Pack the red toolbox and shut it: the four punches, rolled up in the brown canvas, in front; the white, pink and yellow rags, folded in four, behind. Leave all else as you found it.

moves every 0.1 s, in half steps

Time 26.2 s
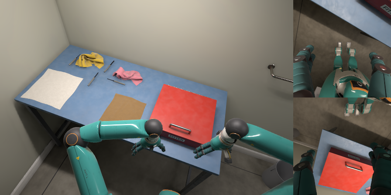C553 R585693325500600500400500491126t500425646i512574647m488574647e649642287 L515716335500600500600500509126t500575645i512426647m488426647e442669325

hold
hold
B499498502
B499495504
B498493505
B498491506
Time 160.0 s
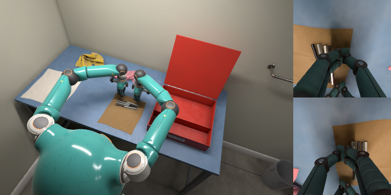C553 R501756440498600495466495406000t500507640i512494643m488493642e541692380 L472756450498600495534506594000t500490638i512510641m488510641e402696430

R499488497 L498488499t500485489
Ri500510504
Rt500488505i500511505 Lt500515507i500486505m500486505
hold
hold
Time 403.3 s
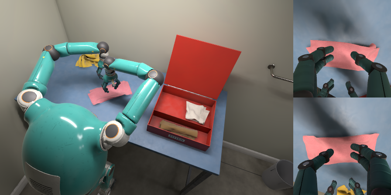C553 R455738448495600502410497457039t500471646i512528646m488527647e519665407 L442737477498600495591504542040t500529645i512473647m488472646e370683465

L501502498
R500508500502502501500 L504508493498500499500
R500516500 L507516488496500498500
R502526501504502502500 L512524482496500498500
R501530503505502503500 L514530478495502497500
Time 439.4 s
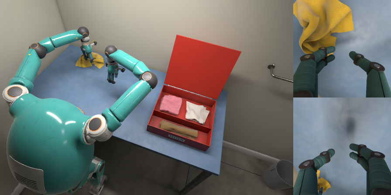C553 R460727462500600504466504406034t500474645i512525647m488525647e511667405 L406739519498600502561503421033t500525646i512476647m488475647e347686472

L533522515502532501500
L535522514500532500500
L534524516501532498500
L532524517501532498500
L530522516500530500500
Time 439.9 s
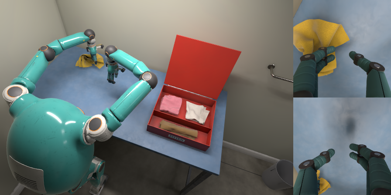C553 R460727462500600504466504406034t500474645i512525647m488525647e511667405 L414746523499600503535503406033t500525646i512476647m488475647e359690471

L527518512502526501500
L522514510502520501500
L516512508501516498500
L509506505
L502502501500502500500
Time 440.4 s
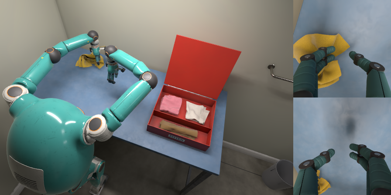C553 R460727462500600504466504406034t500474645i512525647m488525647e511667405 L419749526500600503521503402033t500525646i512476647m488475647e367692469

hold
hold
L499508502500496500500
L498514504500492500500
L496522503500486500500
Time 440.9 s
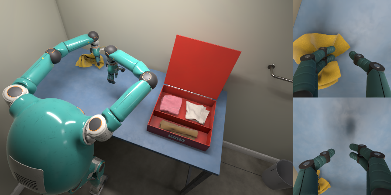C553 R460727462500600504466504406034t500474645i512525647m488525647e511667405 L419751526499600503525503403033t500525646i512476647m488475647e368693469

L496524503500484500500
L494526503502484501500
L496526503502484501500
L496528503500488500500
L499526502
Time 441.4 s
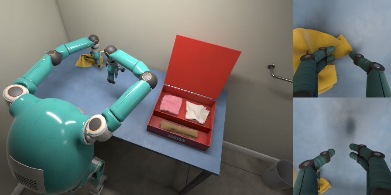C553 R460727462500600504466504406034t500474645i512525647m488525647e511667405 L417758526498600503537504407033t500525646i512476647m488475647e368696469

L499520502
L500516500
Li500499500
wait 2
Lt500501500
Lt500496500i500503500m500504500
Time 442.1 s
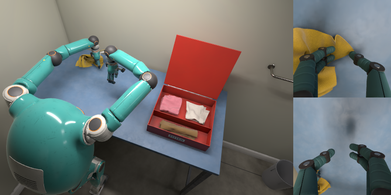C553 R460727462500600504466504406034t500474645i512525647m488525647e511667405 L417759527499600504537504407032t500525645i512476646m488475647e368697469

Li500504500m500505500
Lm500505500
Lt500496500i500504500m500505500
Lt500496500i500504501m500505500
Lt500496500m500505500
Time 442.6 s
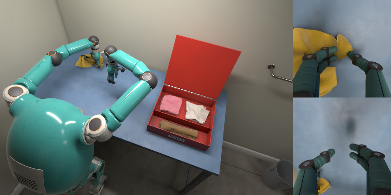C553 R460727462500600504466504406034t500474645i512525647m488525647e511667405 L418759527499600504537504407021t500520645i512482646m488482647e368697469

Lt500496500i500504501m500505500
Lt500496500i500504500m500505500
Lt500496500i500504500m500505500
Lt500496500i500504500m500505500
Lt500496500i500503501m500505500
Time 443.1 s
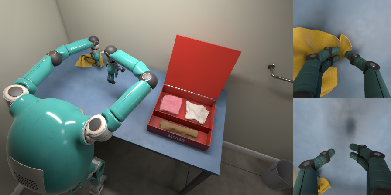C553 R460727462500600504466504406034t500474645i512525647m488525647e511667405 L418759527499600504537504407009t500515645i512488646m488489646e368697469

Lt500496500i500503501m500505500
Lt500496500i500503501m500505500
Lt500496500i500503501m500505500
Lt500496500i500503501m500505500
Lt500495500i500503501m500505500
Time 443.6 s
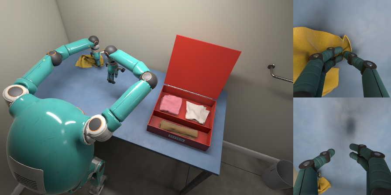C553 R460727462500600504466504406034t500474645i512525647m488525647e511667405 L417759527499600504537504407000t500510646i512494646m488496647e368697469

Lt500495500i500504501m500505500
Lt500494500i500504501
Lt500499499i500505500m500501499
Lt500493497i500504498m500505498
Lt500487494i500508496m500510496
Lt500482492i500511495m500514494
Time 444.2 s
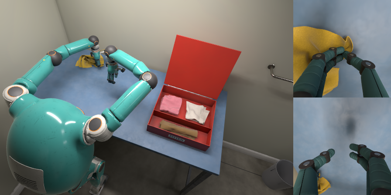C553 R460727462500600504466504406034t500474645i512525647m488525647e511667405 L418759527499600504537504407000t500508646i512499646m488496647e368697469

Lt500482491i500511495m500515493
hold
hold
hold
R507500499 L501510485
R514500496 L503510472
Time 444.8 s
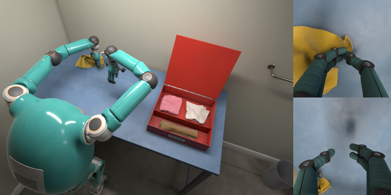C553 R461727461500600504466504406034t500474645i512525647m488525647e512667405 L418759525499600504537504407000t500507645i512502644m488496647e367697470

R519500494497500501500 L506508460
R523502492 L508508452
R527502492 L509508448
R527500492498500499500 L508508447
R526500494 L508508447
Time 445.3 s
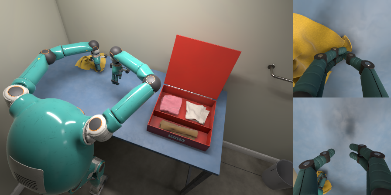C553 R467727459499600503466502406034t500474645i512525647m488525647e515668401 L420759513499600504537505407000t500507645i512502644m488496647e358697471

R524500493497500501500 L508508447497502501500
R525502491497500501500 L508508447e481494501
R527502492 L508508447
R526502494498500499500 L509508446498502499500
R524500493496500498500 L509508448
